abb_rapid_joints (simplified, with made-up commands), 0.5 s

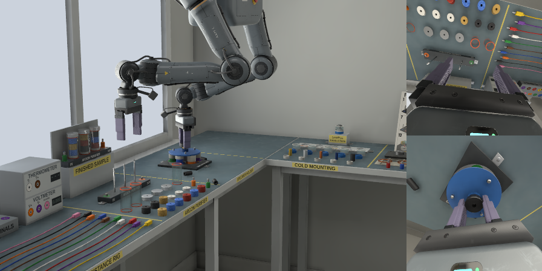R joints -20 9 -4 95 -24 -73 163, 287 -241 90, 0 0 -100, 74 -68 0, 39. L joints -34 -8 16 130 29 -95 -46, 200 349 246, 0 0 -100, 0 100 0, 94. Torso joints 708. Base. Camera -930 2206 662, 41 -89 -19, -91 -42 -1
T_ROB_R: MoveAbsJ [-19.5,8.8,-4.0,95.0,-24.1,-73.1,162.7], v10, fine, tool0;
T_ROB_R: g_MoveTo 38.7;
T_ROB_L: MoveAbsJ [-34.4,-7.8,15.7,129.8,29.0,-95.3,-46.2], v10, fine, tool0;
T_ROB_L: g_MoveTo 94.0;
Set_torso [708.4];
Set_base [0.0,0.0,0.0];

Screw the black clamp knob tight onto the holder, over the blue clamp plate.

T_ROB_R: MoveAbsJ [-21.3,-3.2,-1.0,95.5,12.6,-73.7,157.7], v100, fine, tool0;
T_ROB_R: g_MoveTo 29.1;
T_ROB_L: MoveAbsJ [-34.4,-7.8,15.8,129.8,29.0,-95.4,-46.3], v10, fine, tool0;
Set_base [-0.1,-0.1,0.0];
